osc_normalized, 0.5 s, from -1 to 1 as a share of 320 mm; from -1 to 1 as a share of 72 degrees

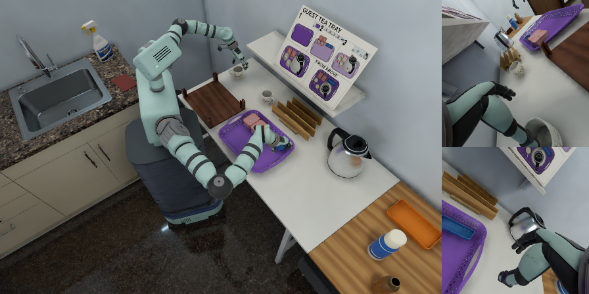R 509 -320 208, 0 0 -100, 100 3 0, 47, tips 12 9 104, 18 69 105, 4 69 105. L 520 406 117, 0 -1 -100, -59 81 -1, 81, tips 12 9 104, 18 -88 105, 3 -88 105. Base. Camera 148 -978 1318, 7 56 -83, 97 -24 -8

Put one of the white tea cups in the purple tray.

[0.000, 0.000, 0.000, 0.000, 0.000, 0.000, -0.16, 0.000, 0.000, 0.000, 0.000, 0.000, 0.000, 0.000, 0.000, 0.000, -0.011, 0.084, -0.001, 0.001, -0.002, -0.059, -1.00, 0.000, 0.000, 0.000, 0.000, 0.000, 0.000, 0.000, 0.000, 0.000, 0.000, 0.000, 0.000]
